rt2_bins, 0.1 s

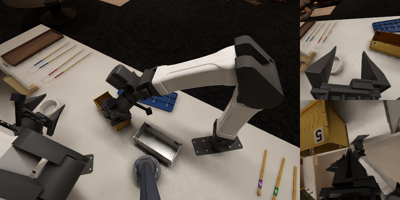R 172 102 885, -26 73 -63, -94 -34 0, 2. L 264 312 950, 84 -34 -43, -51 -78 -37, 75. Camera -75 -1 1394, 55 -8 -83, -15 -99 0

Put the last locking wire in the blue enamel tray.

0 128 128 132 126 129 128 252 128 128 128 128 128 128 0
